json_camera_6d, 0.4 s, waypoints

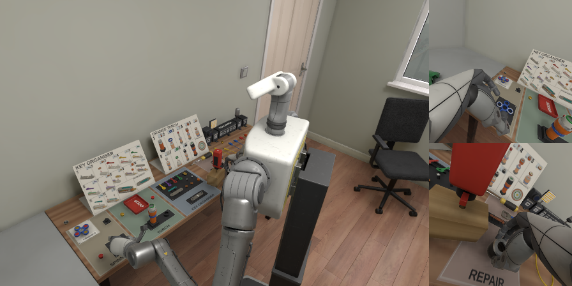R 99 177 1833, -5 84 54, -60 -45 66, 37, tips 14 23 134, 25 75 135, 7 77 135, -11 44 70. L -368 397 1213, -2 14 99, 100 5 1, 24, tips 15 -23 122, 17 -79 124, 7 -47 80, -11 -43 71. Base. Camera 1152, 5 -84 -53
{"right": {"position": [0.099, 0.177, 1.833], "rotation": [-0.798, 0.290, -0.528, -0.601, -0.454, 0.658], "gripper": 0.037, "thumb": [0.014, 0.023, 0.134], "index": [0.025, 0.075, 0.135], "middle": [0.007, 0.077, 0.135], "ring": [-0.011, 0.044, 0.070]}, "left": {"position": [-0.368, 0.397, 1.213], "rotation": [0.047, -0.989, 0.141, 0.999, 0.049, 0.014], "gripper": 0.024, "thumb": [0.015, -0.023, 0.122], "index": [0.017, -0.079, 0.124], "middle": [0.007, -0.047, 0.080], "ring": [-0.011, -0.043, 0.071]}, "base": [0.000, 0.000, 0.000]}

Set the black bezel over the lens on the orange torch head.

{"right": {"position": [0.100, 0.166, 1.826], "rotation": [-0.798, 0.284, -0.532, -0.601, -0.447, 0.662], "gripper": 0.022, "thumb": [0.015, 0.036, 0.132], "index": [0.025, 0.069, 0.134], "middle": [0.007, 0.069, 0.133], "ring": [-0.011, 0.044, 0.066]}, "left": {"position": [-0.368, 0.397, 1.213], "rotation": [0.047, -0.988, 0.148, 0.999, 0.050, 0.014], "gripper": 0.025, "thumb": [0.015, -0.022, 0.122], "index": [0.017, -0.079, 0.124], "middle": [0.007, -0.048, 0.078], "ring": [-0.011, -0.044, 0.070]}, "base": [0.000, 0.000, 0.000]}
